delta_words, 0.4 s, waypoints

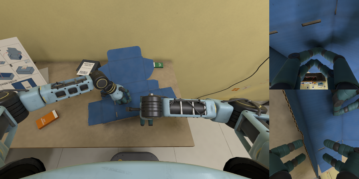R 55 542 231, 0 94 34, 0 -34 94, 40, tips 19 -29 113, 19 27 112, -19 27 112, -19 -27 112. L -44 575 315, 50 87 2, 1 -3 100, 0, tips 17 12 131, 19 5 125, -19 -5 131, -19 5 131. Base. Head 0 56. Camera 601, 0 83 56, 100 0 0

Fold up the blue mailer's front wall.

R right 6 near 33 tipnear 1 close 1t500501499i500501500m500501500r500499500 L down 8 near 4 tipnear 2t501475485i500518482m500532472r500468472 B500500500
